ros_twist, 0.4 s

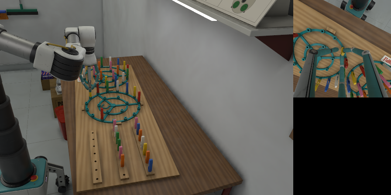R 452 35 88, -2 -3 -100, 2 100 -4, 16, tips 0 -20 200, 11 5 199, -11 5 199. Base. Camera 436 -1111 769, 24 81 -54, 97 -24 7

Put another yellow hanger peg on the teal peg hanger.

twist: {linear: {x: 0.000, y: -0.001, z: -0.004}, angular: {x: 0.00, y: 0.00, z: 0.00}}
gripper: {position: 0.001}
thumb: {thumb_x: 0.000, thumb_y: 0.000, thumb_z: 0.000}
index: {index_x: 0.000, index_y: 0.000, index_z: 0.000}
middle: {middle_x: 0.000, middle_y: 0.000, middle_z: 0.000}
cmd_vel: {linear: {x: 0.000, y: 0.000}, angular: {z: 0.000}}
